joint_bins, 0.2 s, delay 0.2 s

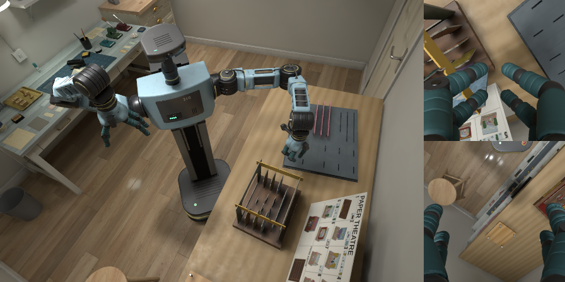R joints -21 147 64 81 -37 115 136, 368 -185 570, 0 0 -100, 0 100 0, 112, tips 19 -66 131, 19 66 131, -19 66 131, -19 -66 131. L joints 88 79 -79 102 -88 100 132, 437 409 249, -1 1 -100, -31 95 1, 14, tips 19 15 131, 19 -15 131, -19 -16 131, -19 16 131. Torso joints 770. Base. Camera 949 36 1162, -61 5 -79, 25 96 -13

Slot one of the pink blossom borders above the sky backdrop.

128 128 128 128 128 128 128 255 128 128 128 128 128 128 128 128 128 128 128 128 121 156 124 136 128 116 90 34 128 128 128 128 128 128 128 128 128 128 128 128 128 128 128 128
